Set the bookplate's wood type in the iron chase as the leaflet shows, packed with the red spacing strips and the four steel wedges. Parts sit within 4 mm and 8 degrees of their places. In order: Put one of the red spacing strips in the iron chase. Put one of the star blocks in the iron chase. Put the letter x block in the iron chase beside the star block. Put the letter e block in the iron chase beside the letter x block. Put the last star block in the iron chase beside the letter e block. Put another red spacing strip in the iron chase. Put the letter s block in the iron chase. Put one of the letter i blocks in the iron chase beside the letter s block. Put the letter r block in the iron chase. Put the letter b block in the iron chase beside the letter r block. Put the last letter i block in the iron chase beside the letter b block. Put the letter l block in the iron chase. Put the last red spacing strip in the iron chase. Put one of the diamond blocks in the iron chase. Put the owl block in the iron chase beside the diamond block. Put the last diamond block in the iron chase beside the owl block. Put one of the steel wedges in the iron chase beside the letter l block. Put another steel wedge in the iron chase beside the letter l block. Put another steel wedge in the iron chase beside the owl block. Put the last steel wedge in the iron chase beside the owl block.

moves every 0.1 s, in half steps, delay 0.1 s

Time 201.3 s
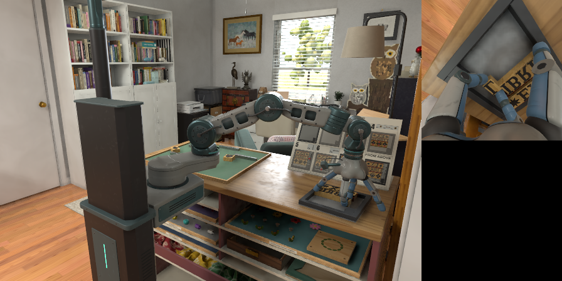C516 R622624486501600506565495576030t500476658i610500649m500524658r390500649e553543502

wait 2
Rt500502499m500497499
Rt500501500m500500501r500500501
Rt500498500m500502500
Rt500496500m500504500
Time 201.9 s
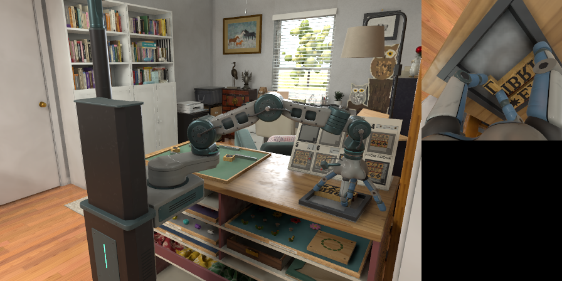C516 R622624486501600506565495576031t500475658i610500648m500525658r389500648e553543502

Rt500493500i504500498m500506499r497500498
Rt500495499i508500495m500504499r492500494
Rt500498499i509500494m500501499r491500493
Ri508500493r492500493
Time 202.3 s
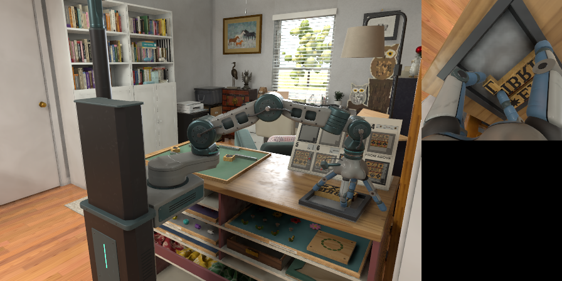C516 R622624486501600506565495576042t500469658i614500646m500530658r386500647e553543502

R500498498506500492500t500501500i506500495
R500494496517500479500r496500496
R500490498523502473500i502500498r497500497
R504488504527502473500
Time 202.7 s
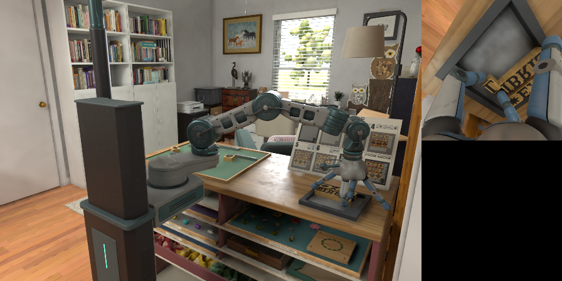C516 R622623486508599511564487575041t500470658i622500640m500530657r378500640e551541500

R509492513523500479500i501500499
R511496513515500489500
R511498515
R513500515
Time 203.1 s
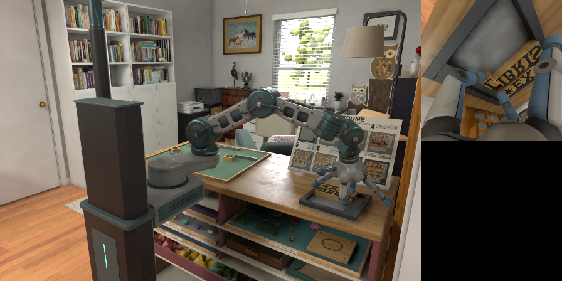C516 R624621488522594525562467572041t500470658i623500639m500530657r376500638e547539494

R511500513
R508500508
hold
hold
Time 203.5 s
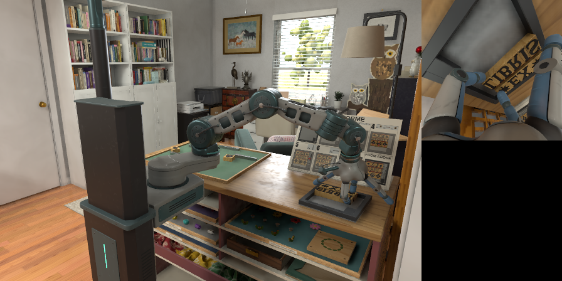C516 R626621490522594525562466571041t500470658i624500639m500530657r376500638e549540495

hold
R496496496
R494492494
R494478496
